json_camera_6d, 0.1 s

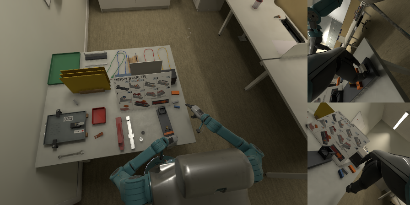R 259 60 1059, -25 4 97, -42 -90 -7, 56, tips 15 -2 125, 15 96 125, 6 43 74. L 123 263 1071, -3 8 100, -96 29 -5, 13, tips 16 -27 124, 15 -67 125, 6 -45 63. Base. Camera 1966, 5 -42 -91
{"right": {"position": [0.259, 0.060, 1.059], "rotation": [-0.872, 0.426, -0.240, -0.423, -0.904, -0.069], "gripper": 0.056, "thumb": [0.015, -0.002, 0.125], "index": [0.015, 0.096, 0.125], "middle": [0.006, 0.043, 0.074]}, "left": {"position": [0.123, 0.263, 1.071], "rotation": [0.290, 0.955, -0.067, -0.956, 0.287, -0.054], "gripper": 0.013, "thumb": [0.016, -0.027, 0.124], "index": [0.015, -0.067, 0.125], "middle": [0.006, -0.045, 0.063]}, "base": [0.000, 0.000, 0.000]}

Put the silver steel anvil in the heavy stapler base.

{"right": {"position": [0.259, 0.060, 1.060], "rotation": [-0.872, 0.426, -0.240, -0.423, -0.904, -0.069], "gripper": 0.056, "thumb": [0.015, -0.001, 0.125], "index": [0.015, 0.095, 0.125], "middle": [0.006, 0.043, 0.074]}, "left": {"position": [0.124, 0.266, 1.074], "rotation": [0.235, 0.972, 0.015, -0.962, 0.235, -0.136], "gripper": 0.000, "thumb": [0.016, -0.043, 0.120], "index": [0.017, -0.051, 0.121], "middle": [0.006, -0.045, 0.063]}, "base": [0.000, 0.000, 0.000]}
